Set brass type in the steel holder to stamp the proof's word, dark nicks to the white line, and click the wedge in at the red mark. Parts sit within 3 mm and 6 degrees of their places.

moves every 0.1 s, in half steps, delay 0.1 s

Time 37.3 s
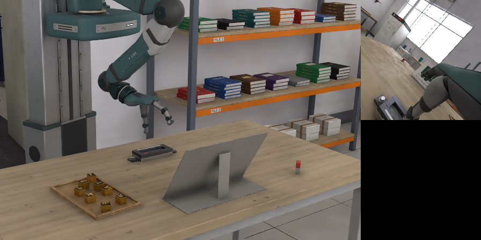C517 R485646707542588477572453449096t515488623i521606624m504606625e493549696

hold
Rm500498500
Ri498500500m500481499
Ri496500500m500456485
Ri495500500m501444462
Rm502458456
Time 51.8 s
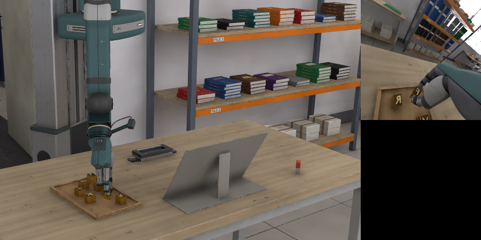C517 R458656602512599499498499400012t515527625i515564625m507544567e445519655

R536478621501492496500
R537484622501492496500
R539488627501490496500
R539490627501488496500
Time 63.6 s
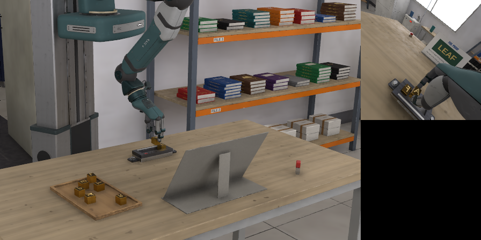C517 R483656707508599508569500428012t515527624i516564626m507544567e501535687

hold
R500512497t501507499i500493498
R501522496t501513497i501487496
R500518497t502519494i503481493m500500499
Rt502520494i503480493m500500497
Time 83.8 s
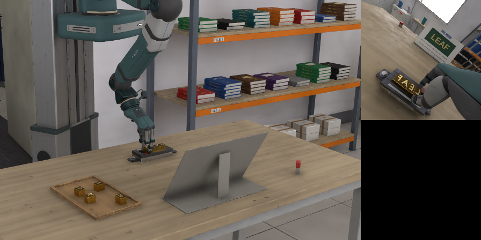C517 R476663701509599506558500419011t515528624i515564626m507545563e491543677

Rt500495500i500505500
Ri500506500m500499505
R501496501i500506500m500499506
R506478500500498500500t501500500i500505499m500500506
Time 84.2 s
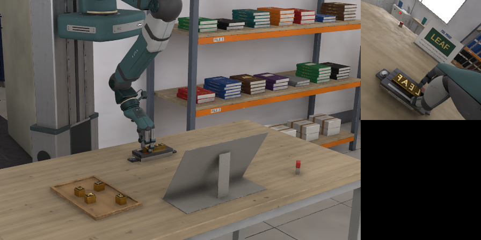C517 R476663701508599506558500419018t515523624i515569626m507544565e491543677

R515462495500494500500t500501500i500501500m499500506
R551454488499484501500i500499500m499500505
R592454480499474501500m500499504
R620462474497470503500m500500502
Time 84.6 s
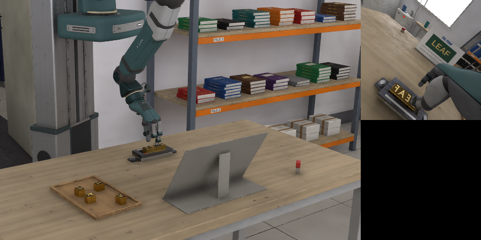C517 R483655699507600506565500424019t515524624i515571626m506544572e495533680

R632472472497470503500i500499500m500500502
R638480472497474503500
R638486472497476503500
R640490474496478501500
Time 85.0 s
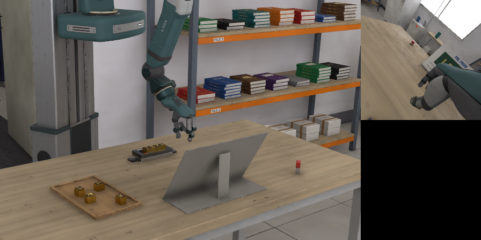C517 R511650693504600505579500438018t515524624i515570626m506543574e502513692

R640494474496480501500
R640498471496482501500
R638500469496484501500
R637502471496486501500
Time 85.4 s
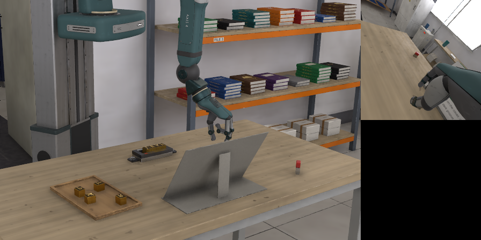C517 R540649687501600502587500450018t515524624i515570626m506543574e506508700

R637504474496486501500
R637508474496486501500
R635512472496488501500
R631516471497490500500
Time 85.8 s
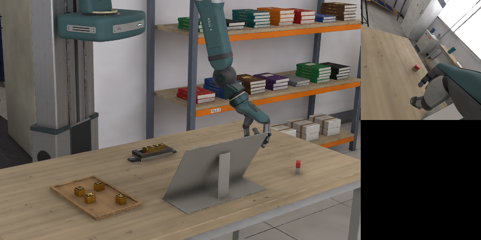C517 R572651680499600499592501460018t515524624i515570626m506543574e510518704

R620520474496490499500
R590524481496492499500
R558526489
R527518492499498499500
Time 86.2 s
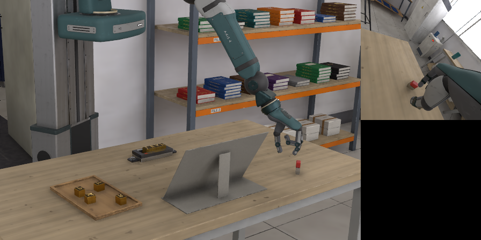C517 R591655676498600498594501465018t515524624i515570626m506543574e512532706

hold
hold
hold
R510502498494492500500i500499500
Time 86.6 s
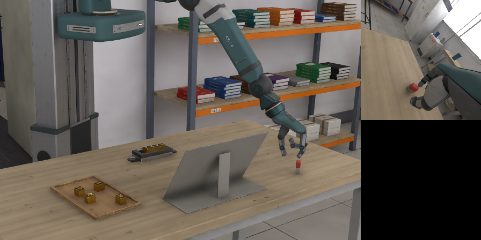C517 R593656676498600497594500466018t515524624i515570626m506543574e512537706

R518504498489484503500t500503500i500497500m500500499
R523508497487480504500m500501500
R521512498487482504500i500497499m500500499
R516516498490486502500i500499500m500500501
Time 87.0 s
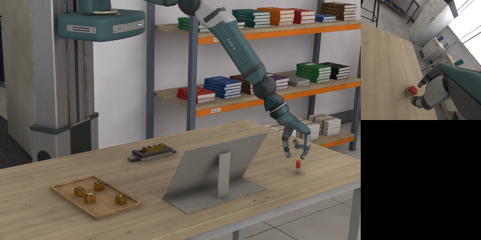C517 R597657675497599489597500476015t515526624i515568626m506544574e512541707

R508520500494492500500
R503522500497496500500
R503518500
R500510500
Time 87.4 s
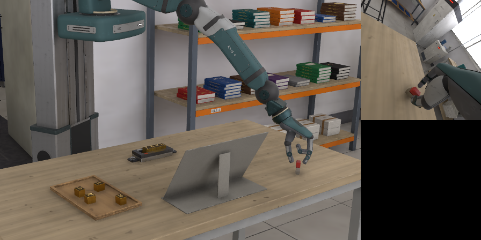C517 R598661675497599486598501482014t515527624i515568626m506543575e511548708

R500504500
hold
hold
Rt500505500i500494500
hold
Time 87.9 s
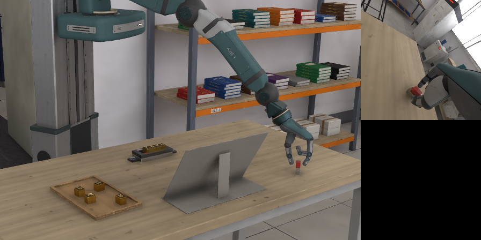C517 R599662675497599486598500482014t515527624i515568626m506543575e510551708

Rt500505500i500494500
Rt500505500i500494500
Rt500504500i501494500
Rt500505500i501494500
